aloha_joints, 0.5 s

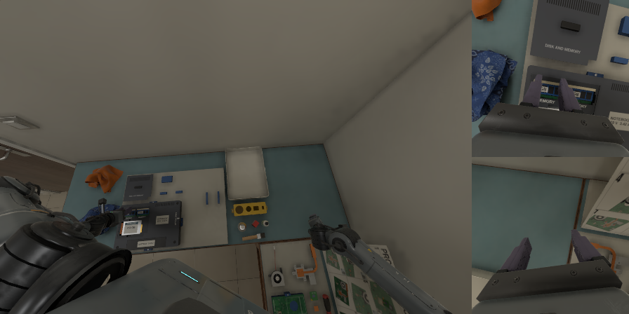R joints 45 57 -97 106 -38 -61 -21, 367 -345 178, 35 -31 -88, -64 -77 1, 80. L joints -8 72 -104 76 40 -16 -61, 7 602 83, 33 19 -93, 50 -87 0, 34. Torso joints 706. Base. Head 25 68. Camera 212 24 1014, 34 16 -93, 42 -91 0
[-0.138, 1.251, -1.810, 1.325, 0.705, -0.286, -1.066, 0.36, 0.779, 1.001, -1.685, 1.850, -0.666, -1.058, -0.369, 0.85, 0.706, 0.000, 0.000, 0.000, 0.437, 1.186]

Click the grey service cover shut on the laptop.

[-0.030, 1.320, -1.729, 1.352, 0.595, -0.273, -1.088, 0.66, 0.779, 1.001, -1.685, 1.849, -0.666, -1.058, -0.369, 0.85, 0.706, 0.000, 0.000, 0.000, 0.436, 1.186]
